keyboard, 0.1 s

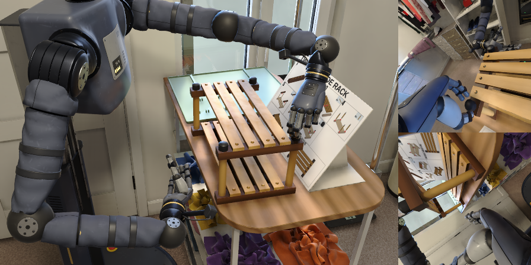R -64 677 882, -20 -56 80, 32 74 60, 96, tips 15 -12 123, 21 106 124, 4 106 125, -13 107 122, -28 104 102. L 262 587 915, 0 100 0, 49 0 87, 29, tips 15 -25 124, 23 -69 125, 6 -68 125, -10 -40 60, -22 -40 54. Base. Camera 806, 0 55 84, 100 1 0

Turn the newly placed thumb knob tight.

L> q3 x2 thumb 0 -2 0 index 0 2 0 middle 1 2 0 ring 0 0 2 little 0 0 2
